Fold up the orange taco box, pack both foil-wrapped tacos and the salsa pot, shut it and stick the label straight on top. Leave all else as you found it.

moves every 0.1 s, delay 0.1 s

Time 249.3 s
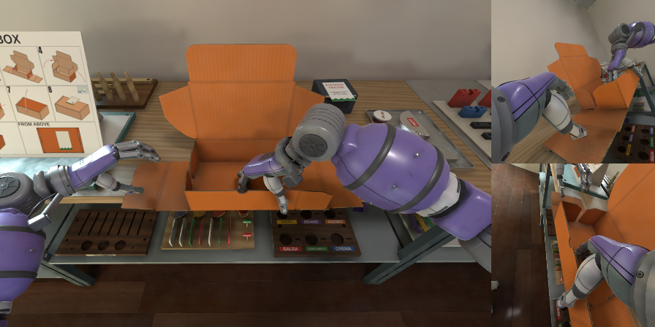C548 R509608320509598483420518557096t516492623i521606624m504607625r487607621e588570279 L441601330567567532455571446073t515498625i521409626m504409626r487409621e413597234 E500548

L476513457493477474500
Rm500493502 L479515461492478473500
Rm500493503 L483520465491479472500e536501452
L490528475490482471500e524496461
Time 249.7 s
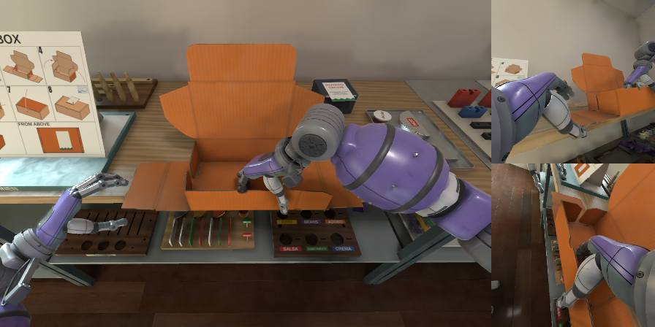C548 R509608320509598482420518557096t515492623i521606624m504608624r487607621e588570279 L431605313573545551501575434073t515498625i521409626m504409626r487409621e428603209 E500548

Rm500492503 L496536483490484470500e522497473
L500543488489484469500e530502486
L503542492490486471500
L503526496493492482500
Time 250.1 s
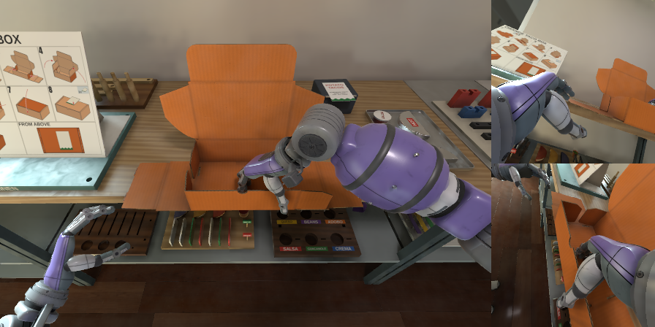C548 R509608320509598483420518557096t516492623i521606624m504607625r487607621e588570279 L428618304573521565547555430073t515498625i521409626m504409626r487409621e439602197 E500548

L502511499
Rm499492502
Rm499491502 L500500501
hold
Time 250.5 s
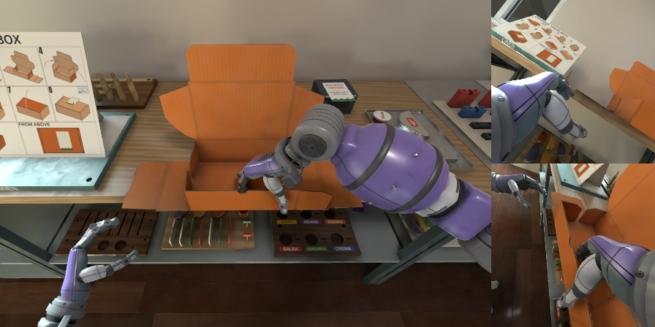C548 R509608320509598483420518557096t516492623i521606624m504607625r487607621e588570279 L429625303571513569560542431073t515498625i521409626m504409626r487409621e445603197 E500548

L500500501
hold
hold
hold
hold
Rm500491503
hold
Rm500490503
Rt500501500
hold
hold
Rm500490502
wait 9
Rm500490501
hold
hold
hold
